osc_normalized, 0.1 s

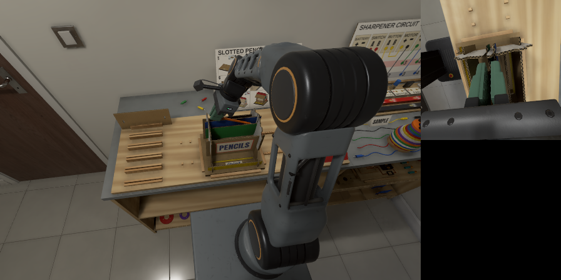R 466 72 244, 1 39 -92, 100 -1 1, 6. Base. Head -8 55. Camera 12 156 753, 57 -8 -82, -14 -99 0

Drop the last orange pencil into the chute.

[-0.002, -0.013, -0.019, 0.046, -0.014, -0.001, 1.00, 0.000, 0.000, 0.000, 0.000, 0.000]
